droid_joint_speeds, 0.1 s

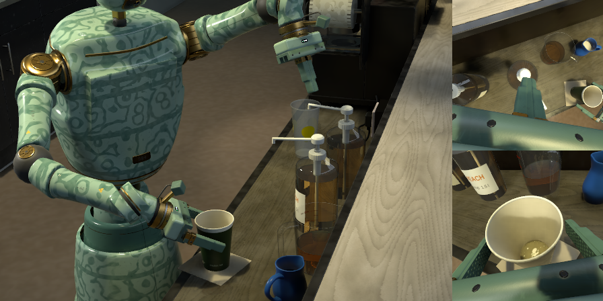R joints 74 32 -65 63 -78 52 -75, 692 -119 85, 38 79 -48, 90 -44 0, 110. L joints 129 22 -99 61 125 -100 71, 685 178 361, 45 0 -89, 3 -100 1, 0. Torso joints 253. Camera 1913 -942 964, -74 52 -42, 59 81 -4

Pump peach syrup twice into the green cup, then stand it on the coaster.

[0.00, 0.37, 0.03, 0.43, 0.00, 0.05, 0.15, 0.00, 0.00, 0.00, 0.00, 0.00, 0.00, 0.00, 0.00, 1.00, 0.000]
